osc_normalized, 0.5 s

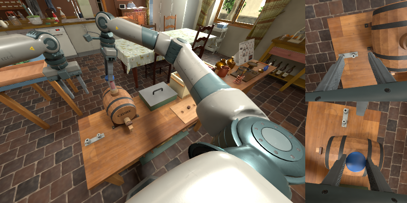R 702 -120 390, 1 26 -97, 100 -3 0, 50. L 701 59 343, 1 0 -100, -3 -100 0, 62. Base. Camera 124 -45 730, 57 -38 -73, -55 -83 0

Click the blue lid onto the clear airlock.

[0.004, 0.002, -0.199, 0.000, 0.001, -0.014, 0.38, 0.000, 0.000, 0.000, 0.000, 0.000, 0.000, 0.04, 0.000, 0.000, 0.000]
